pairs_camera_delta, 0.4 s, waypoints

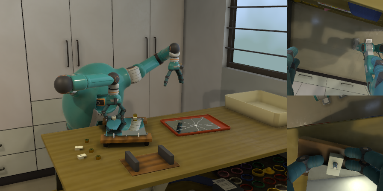R -169 133 1822, 0 97 25, 93 -9 35, 33, tips 0 -27 129, 12 23 130, -12 23 131. L 204 -88 2170, 0 96 26, -79 16 -59, 126, tips 0 75 145, 12 -74 147, -12 -74 147. Base. Camera 640, 0 -97 -26

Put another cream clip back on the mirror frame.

R: position x=+0 y=-27 z=-9 rotation rx=+0.0 ry=+5.3 rz=+1.0 grip=-2 thumb thumb_x=+0 thumb_y=+2 thumb_z=+1 index index_x=+0 index_y=+0 index_z=+0 middle middle_x=+0 middle_y=+0 middle_z=+0 | L: position x=+0 y=+0 z=+0 rotation rx=-0.4 ry=+0.0 rz=-0.1 | base forward=+0 left=+0 turn_left=+0.0
